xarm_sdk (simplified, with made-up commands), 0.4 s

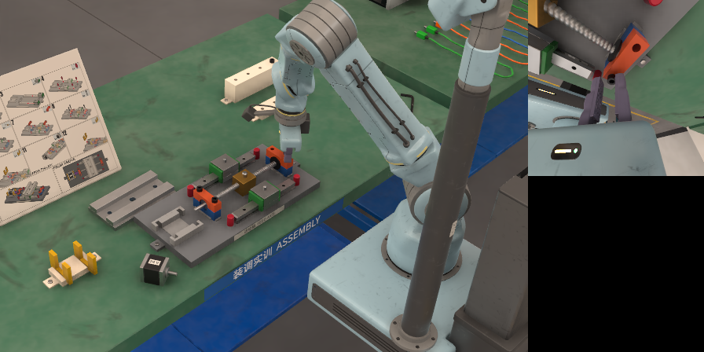R 431 24 80, 0 1 -100, 73 -69 0, 18. Base. Camera -554 1141 1217, 53 -56 -63, -70 -71 4
arm.set_servo_cartesian([430.8, 23.9, 80.3, -179.8, -0.2, 46.7])
arm.set_gripper_position(218)
base.move(0.0, 0.0, 0.0)

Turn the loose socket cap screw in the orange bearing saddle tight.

arm.set_servo_cartesian([434.9, 26.6, 78.6, -180.0, -0.5, 81.4])
base.move(0.0, -0.2, 0.0)
